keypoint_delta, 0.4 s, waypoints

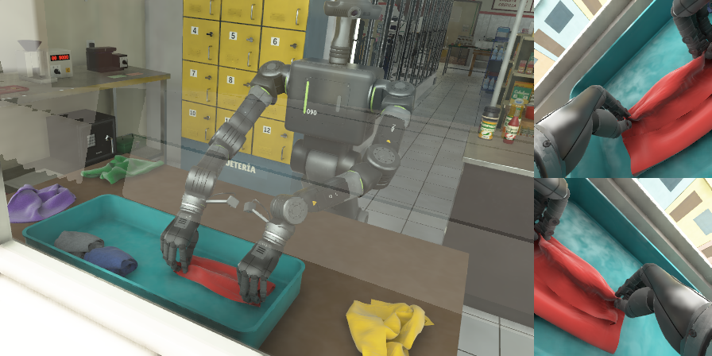R -155 635 916, -1 100 -3, -35 -3 -94, 0, tips 15 34 125, 22 50 125, 2 49 126, -13 47 121, -28 48 110. L 14 638 829, -2 100 -2, 60 3 80, 1, tips 16 -36 125, 22 -52 126, 4 -53 126, -12 -48 122, -28 -48 110. Base. Camera 1463, 3 38 92, 100 -9 0

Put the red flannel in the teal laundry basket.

R499502500517501544484499457t499472501i500537502m501538501r498539502l499540500 L501502500528502537473500463t499529500i501465500m500465500r498463501l498461500 B500500500
